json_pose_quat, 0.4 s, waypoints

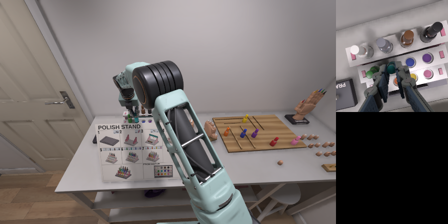R 640 313 165, 30 0 -95, 1 -100 0, 14. Base. Head -2 40. Camera 5 132 713, 76 -3 -65, -3 -100 0
{"arm": {"position": [0.640, 0.313, 0.165], "rotation": [0.001, -0.988, -0.005, -0.152], "gripper": 0.014}, "base": [0.000, 0.000, 0.000], "head": [-0.034, 0.703]}

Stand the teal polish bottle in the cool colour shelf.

{"arm": {"position": [0.639, 0.313, 0.158], "gripper": 0.009}}
